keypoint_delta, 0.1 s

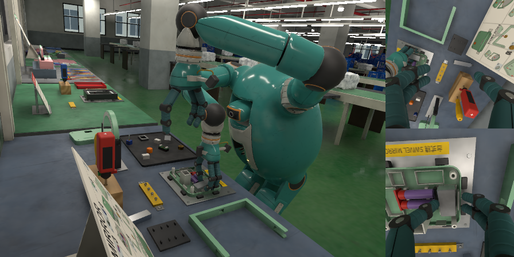R 82 441 778, -1 100 0, 51 0 -86, 39, tips 0 -27 145, 12 29 147, -12 29 147. L -8 193 611, -2 100 0, -65 -1 -76, 77, tips 0 53 146, 12 -41 143, -12 -42 144. Base. Camera 483, 3 31 95, 100 -9 0

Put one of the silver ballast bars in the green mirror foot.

R499501501495499508504500493t500491501i500501500m500501500 L500500500506500508493499493t500491498i500501497m500503497
